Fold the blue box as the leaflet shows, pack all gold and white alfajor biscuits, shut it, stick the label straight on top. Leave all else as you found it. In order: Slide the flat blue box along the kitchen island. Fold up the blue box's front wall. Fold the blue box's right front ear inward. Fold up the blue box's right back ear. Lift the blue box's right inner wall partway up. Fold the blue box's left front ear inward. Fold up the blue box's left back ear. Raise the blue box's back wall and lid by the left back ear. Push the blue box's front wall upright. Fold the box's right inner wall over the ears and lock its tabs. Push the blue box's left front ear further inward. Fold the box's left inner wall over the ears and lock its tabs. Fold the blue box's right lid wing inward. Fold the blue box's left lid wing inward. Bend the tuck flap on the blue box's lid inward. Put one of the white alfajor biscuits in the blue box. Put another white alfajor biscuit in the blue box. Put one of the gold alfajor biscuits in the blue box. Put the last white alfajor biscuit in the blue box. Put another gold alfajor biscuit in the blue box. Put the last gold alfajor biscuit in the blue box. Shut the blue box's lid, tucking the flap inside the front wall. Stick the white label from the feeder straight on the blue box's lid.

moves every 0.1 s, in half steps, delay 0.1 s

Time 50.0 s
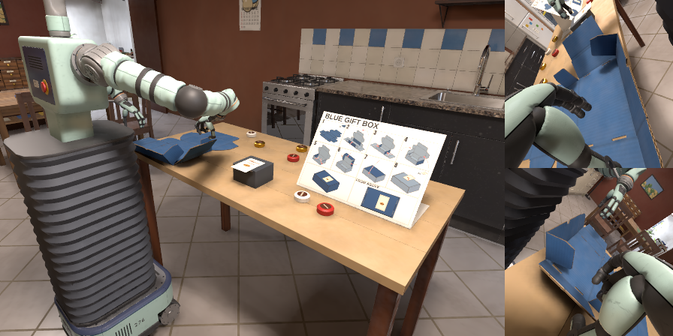C524 R454600551491599508423488562028t513511590i513568591m505536563e459546467 L361603604501600501403501522070t513502604i518419605m503419605e269580614

hold
hold
Rt501499503i500502504m500500503
Rt503493509i501509511m499504518
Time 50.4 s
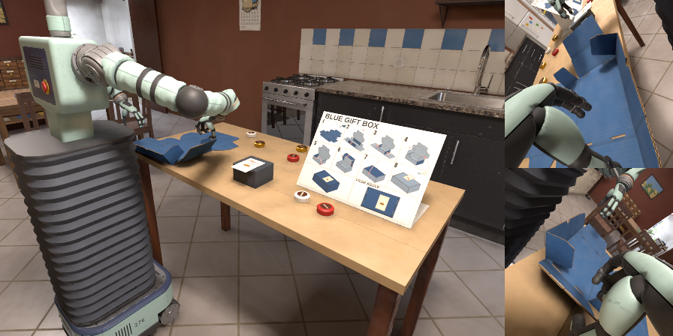C524 R454600552490599508423488562028t513511590i513568591m505536563e459546468 L361603604500600500403500522070t513502604i518419605m503419605e269579614

Rt500486513i502517513m499523536
Rt498482510i503515509m499544538
Rt499486505i502509503m501544524
Rt499492500i502504500m499528509
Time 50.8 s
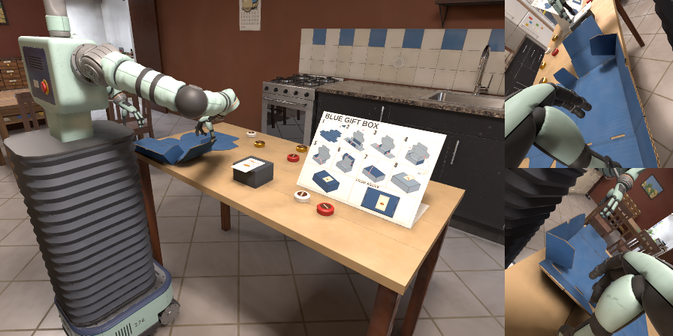C524 R454600552491599508423488562060t513498603i515586605m504555598e459546468 L361603604500600500403500522070t513502604i518419605m503419605e269579614

Rt500497499i502502500m499517500
Rm499509499
hold
Lt500501500i500499500m500505499
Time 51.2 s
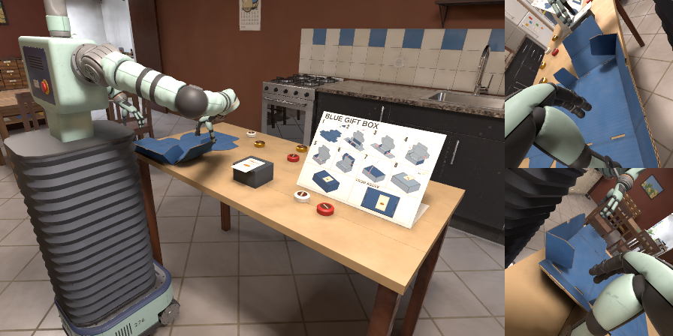C524 R454600552491599508423488562081t513490603i517588604m503588606e459546468 L361603604500600500403500522070t513502604i518419605m503419605e269579614

Lt500503500i498496500m500523493
Lt500506499i496494499m501536478
Lt500507499i496494499m502535465
Li497496499m501521466
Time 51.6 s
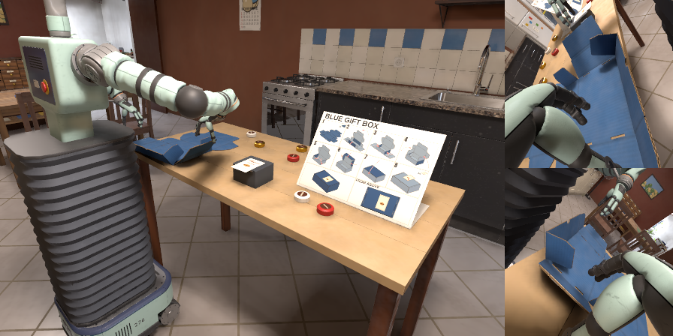C524 R454600552491599508423488562081t513490603i517587605m503589605e459546468 L361603604500600500403500522064t513505604i516415605m504442598e269579614

hold
hold
Lm500501497
hold
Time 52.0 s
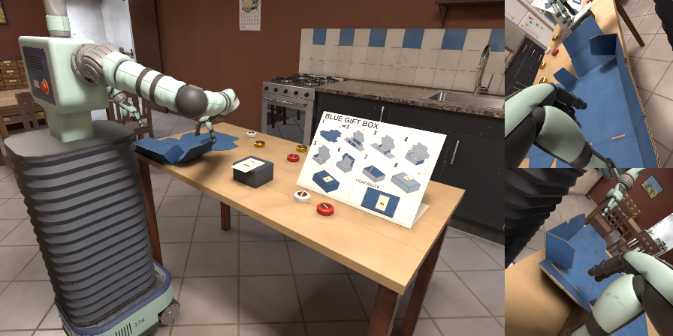C524 R454600552491599508423488562081t513490603i517588605m503589605e459546468 L361603604500600500403500522060t513510603i513412604m505463564e269579614

hold
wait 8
R469498530498506499500t500505501i500498500m500498500 L495504498500492500500t500499501i500502501
R441500559497512497500t500508502i500495501m500495500 L491512496500484500500t500493501i500507500
R432498566497512497500t500507501i500496500 L487514494500482500500t500490499i500512495
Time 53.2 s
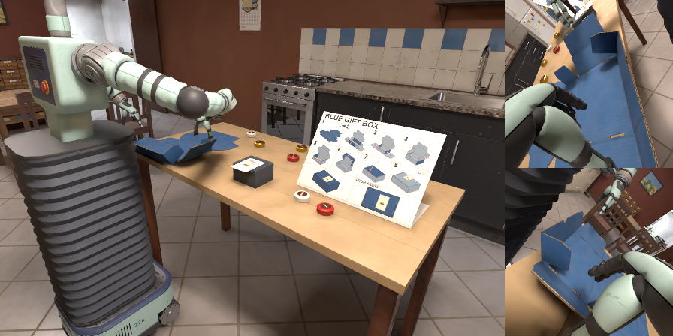C524 R450601556491599507425489565081t513492604i517585605m503589605e459547469 L361604604500600500402500518059t513510603i513413605m505463563e269580613

R431498568499512497500m500495500 L486514496500482500500t500488494i500512490
R431498568499514497500t500502500m500495500 L489514495500482500500i500511487
R432498566497514497500 L490514493500482500500i500503493
R432502566499512497500t500501500i501506498m500499500 L489514495500482500500t497501492i500503495
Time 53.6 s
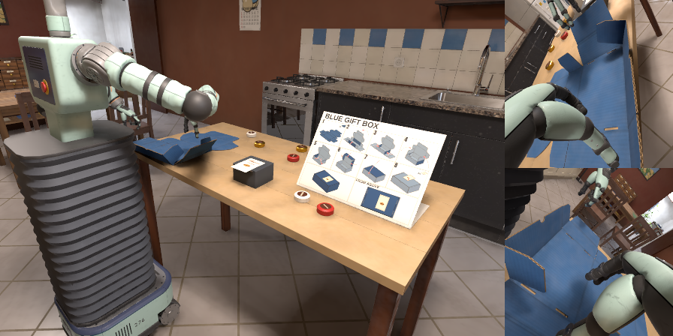C524 R435601571494600505431492572070t513498604i517579607m503582605e460552480 L359608603500600500400500504033t516492603i513430594m505463563e265583606

R433506567499512497500t500511501i500501500m500498500 L491514496500484500500i500502498
R437518564499510497500t499500500i500506498m500499500 L492514494502482501500t499500488
R440532561499508497500t500498500i500502499 L489514495502482501500t499499493
R444544558499508497500 L489514495500482500500t500497495
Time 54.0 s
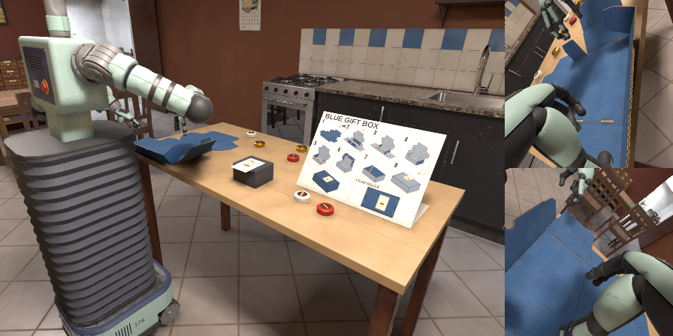C524 R421605586497600504437495578066t512502605i517581607m503580605e459558496 L357612602500600500400500490033t513493594i513432591m505463563e263585598

R449554556499506497500i501501499 L490514493500482500500t500498498i500501500
R453558552499504497500i500503499 L490514493501482498500t500496500i500505499m500500498
R458562547499504497500i500503498 L492512494501484498500t500500501i500500501m500500499
R472570529t500504501i500505499m500499500 L493506495500490500500t500496499i500503500
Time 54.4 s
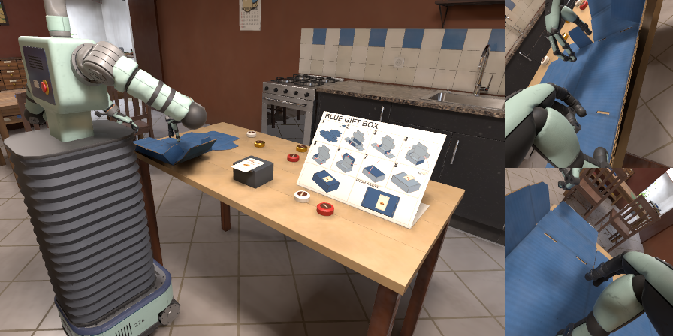C524 R410617598498600502440497580069t513498605i517579607m503580605e451567510 L354615601500600500403500477028t513489592i513435591m505463562e261587590

R486576511501502498500t501517501i500496501m500494500 Lt500500499i499498501
R495566502t501531498i500486501m500489499 Li500498500
R501548498t502534495i500481501m500489499 L501498498
R502526496t499485498i500508497m500506500 L501498498
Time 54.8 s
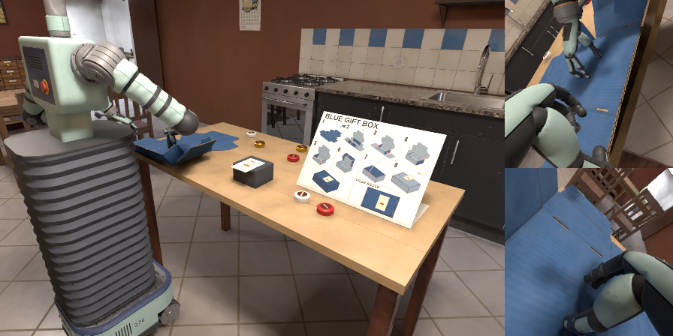C524 R407632601499600502441498581040t513519605i517571608m503572605e443575515 L354616601500600500403500474028t513489591i513433592m505463562e260587587

Rt499485500i500504497m500501501
Rt499475500i501510496m500506500
Rt500470500i501506499m500505500
Rt500467499
